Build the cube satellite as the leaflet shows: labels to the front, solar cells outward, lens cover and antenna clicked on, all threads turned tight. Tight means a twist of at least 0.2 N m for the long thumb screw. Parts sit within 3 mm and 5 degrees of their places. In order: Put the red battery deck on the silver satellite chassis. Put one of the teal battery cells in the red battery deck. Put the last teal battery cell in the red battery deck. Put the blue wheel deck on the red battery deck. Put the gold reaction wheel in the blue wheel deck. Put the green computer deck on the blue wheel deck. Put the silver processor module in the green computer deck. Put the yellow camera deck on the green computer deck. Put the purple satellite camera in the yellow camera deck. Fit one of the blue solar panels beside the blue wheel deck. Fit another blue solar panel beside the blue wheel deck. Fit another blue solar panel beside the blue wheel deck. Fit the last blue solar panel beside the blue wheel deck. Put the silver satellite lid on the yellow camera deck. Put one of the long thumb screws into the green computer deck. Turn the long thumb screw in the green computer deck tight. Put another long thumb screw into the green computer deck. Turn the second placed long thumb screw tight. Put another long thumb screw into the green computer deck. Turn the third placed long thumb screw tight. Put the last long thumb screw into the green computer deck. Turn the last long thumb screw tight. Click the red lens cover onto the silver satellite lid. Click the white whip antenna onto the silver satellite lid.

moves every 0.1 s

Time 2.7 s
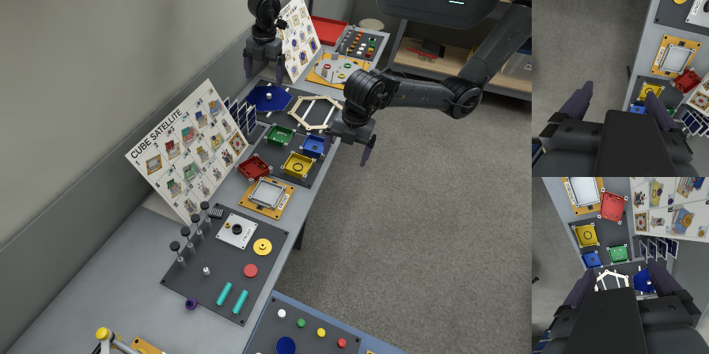C550 R500636464500600500410500543094e482529525 L556654398500600500410500543094e634628431

hold
R500497500 L500497500
R500490500e500491500 L500490500e500491500
R500482500e500482500 L500482500e500482500
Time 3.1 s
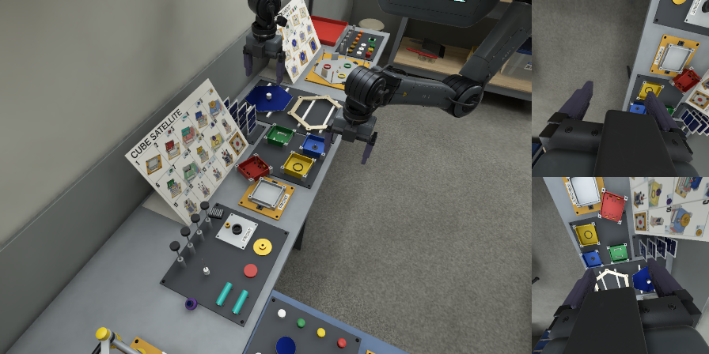C550 R500633464500600500410500543094e482528526 L556651398500600500410500543094e634626431

R500477499e500478500 L499477500e500478500
R500476500e501478501 L500476500e499478499
R500478500e501479501 L500477500e499479499
R500482500e500481500 L500482500e500481500
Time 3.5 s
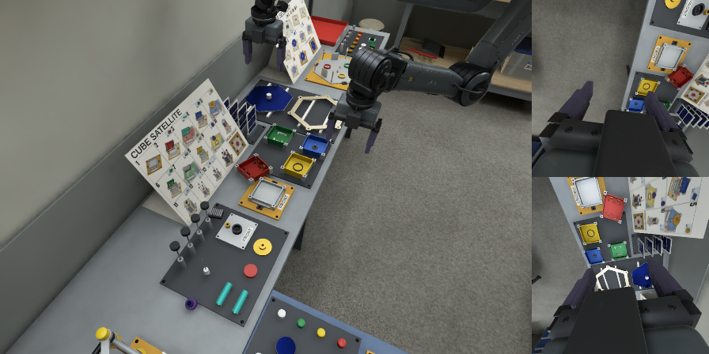C550 R500622464500600500410500543094e482518526 L556641398500600500410500543094e633617430

R500488500e499483497 L500488500e501483502
hold
L500500500
hold
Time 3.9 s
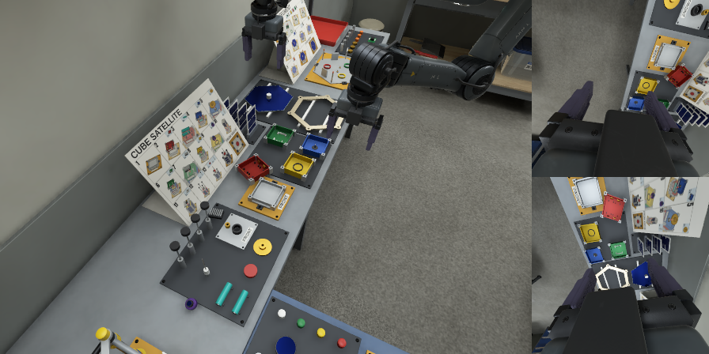C550 R500621464500600500410500543094e482514525 L556639398500600500410500543094e634612431

hold
hold
B500500499
B501501495
B502503489
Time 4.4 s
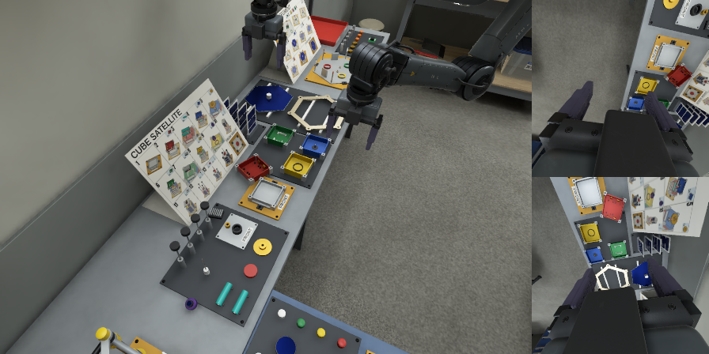C550 R500621465500600500410500543094e482514526 L555639399500600500410500543094e633612431

B503504482
B504506475
B506507468
B507508463
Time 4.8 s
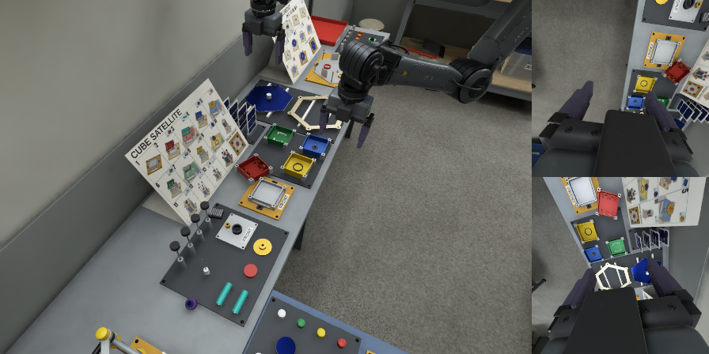C550 R499621471500600500413500550094e487514533 L550639401500600500413500550094e630612427

B508510457
B509511451
B510512446
B511513441
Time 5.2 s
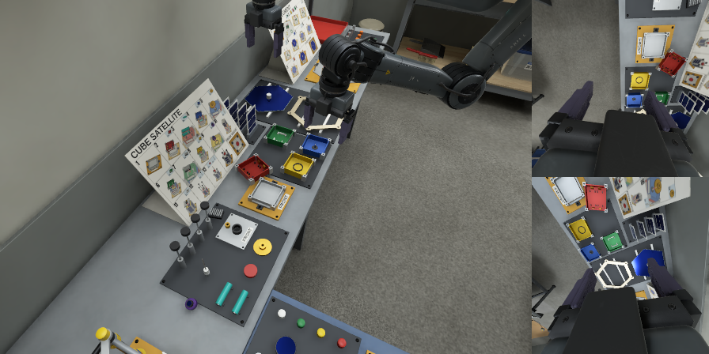C550 R500620483500600500422500562094e496514547 L539639407500600500422500562094e622612421

B512514437
B513515433
B514516429
B514516425
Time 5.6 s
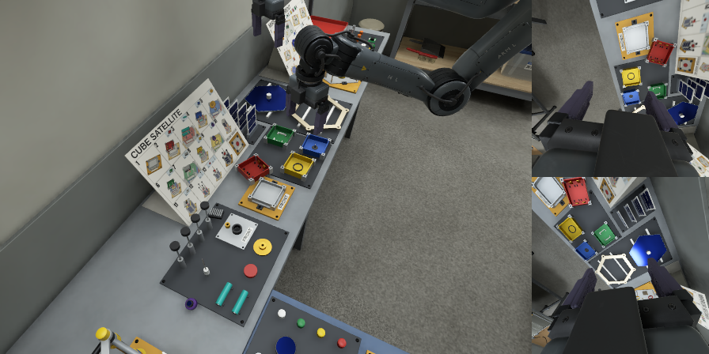C550 R503620501500600500436500577094e513514564 L526639418500600500436500577094e610612414

B514516423
B515517421
B516518419
B516518419
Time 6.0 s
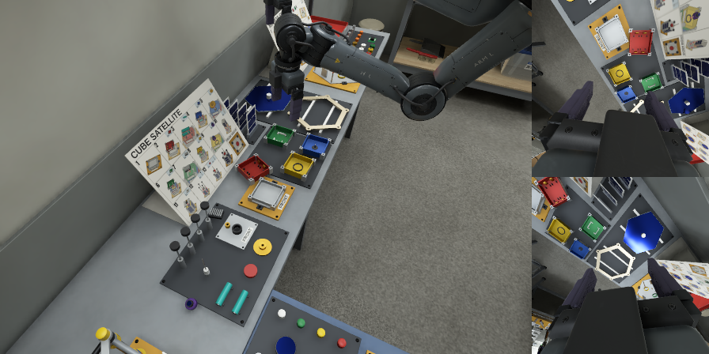C550 R512620520500600500457500590094e538514579 L514639434500600500457500590094e595612409

B515518418
B515517418
B516517418
B516517419
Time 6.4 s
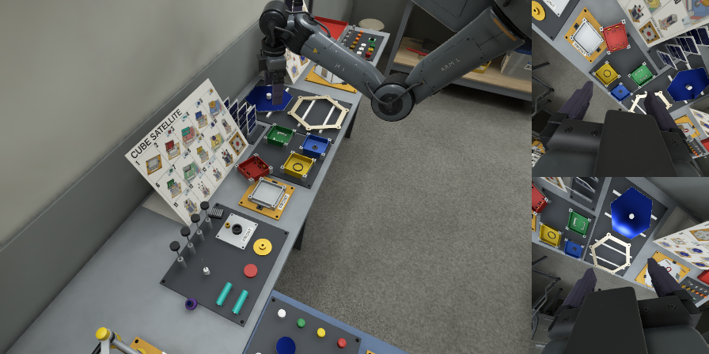C550 R526620537500600500481500598094e565514587 L506639453500600500481500598094e578612409

B515517421
B514517424
B514516427
B513516429
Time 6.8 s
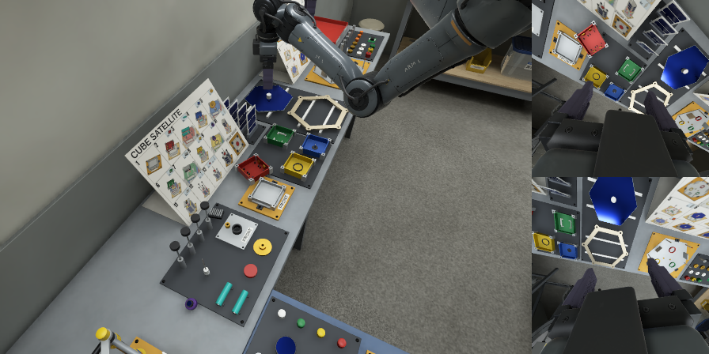C550 R543621549500600500505500600094e593514588 L503639472500600500505500600094e563612413

B512515433
R501500500 B512514438
B511513442
B510512447
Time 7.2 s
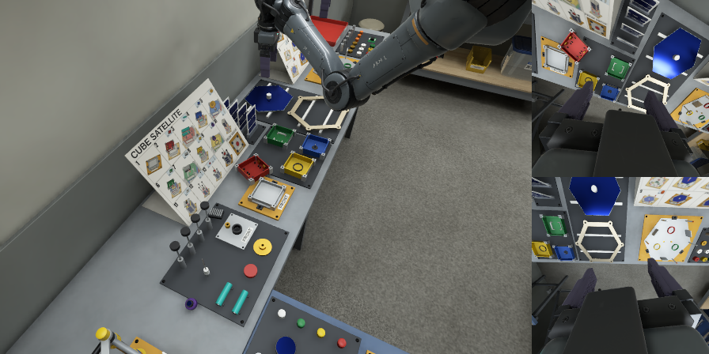C550 R558620555500600500525500597094e615514584 L504639488500600500525500597094e551612418

B509510452
B508509458
B506508464
B505507470
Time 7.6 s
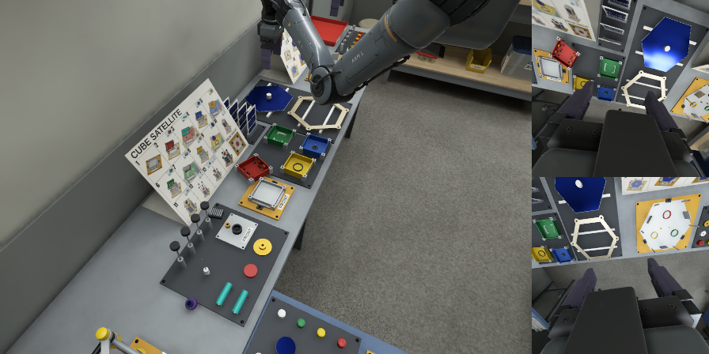C550 R569620558500600500537500593094e630514579 L507639499500600500538500593094e544612423

B504505476
B503504483
B502503489
hold
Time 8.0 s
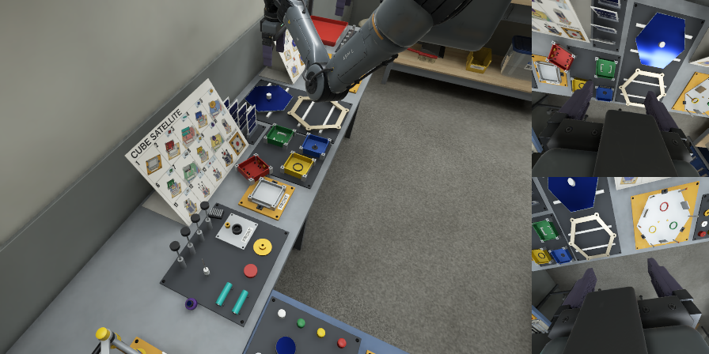C550 R574620559500600500543500590094e636514577 L508639503500600500543500590094e541612425

hold
hold
R510512499 L496511490501502503500
R521524498 L492522479503504507500
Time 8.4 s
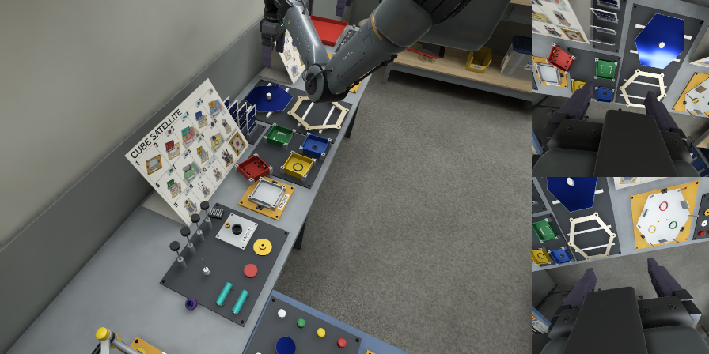C550 R576622559500600500543500590094e637516577 L507640502498600501544500590094e541614423

R528532496 L491531469504506509500
R530535497e522523500 L489533467504507510500
R532537497e515510498 L489535466503507509500
R533536497 L489535466502507506500
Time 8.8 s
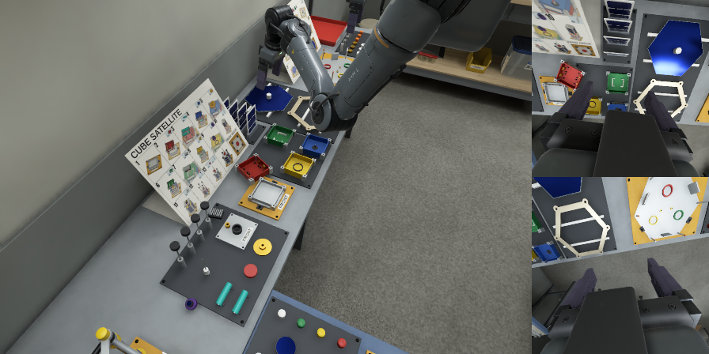C550 R589638557500600500543500590094e646525577 L503655488485599507553502585094e545622404

R533536498 L490535465500507503500
R532536498 L491535464499507501500
R532536497 L491536464499507500500
R532535497 L491536465498507500500
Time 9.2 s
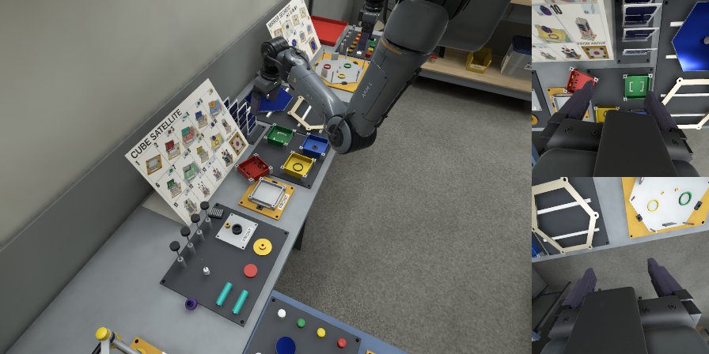C550 R603654556500600500543500590094e648527577 L498671472483598509562503579094e555626391

R527530498 L490535465498507500500
R520523498 L490535465498507500500
R510512499 L492535464497507498500
R503503500 L492535464497506495500
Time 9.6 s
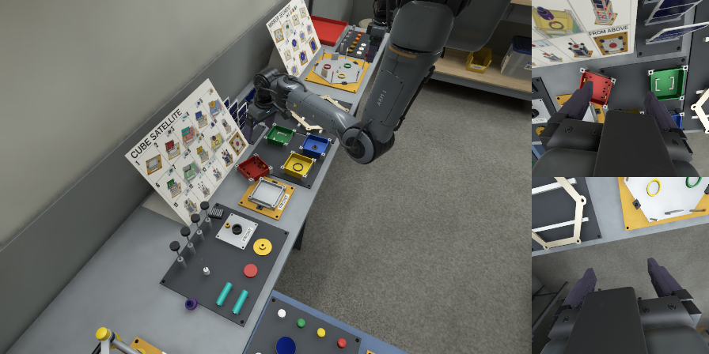C550 R613664555500600500543500590094e649532577 L494687456486599507570505571094e563627387

L492535464495506492500
L494534465494507490500
L495529470495506490500
L496522477496504492500
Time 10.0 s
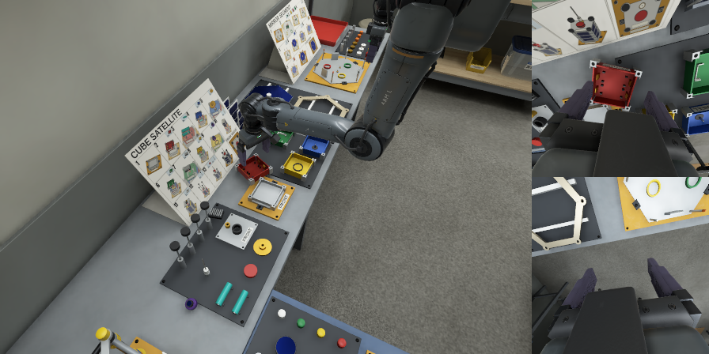C550 R612664555500600500543500590094e649532577 L491701441500600500577500564094e563627390

R500500500 L498511488498502496500
L499503496499501499500
L500500500
hold
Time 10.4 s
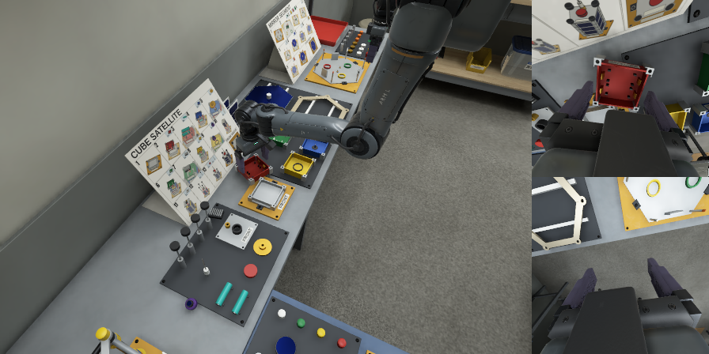C550 R612664555500600500543500590094e649532577 L490704438504600498579498562094e562627391

hold
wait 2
L500508500
L500516499
L500519499
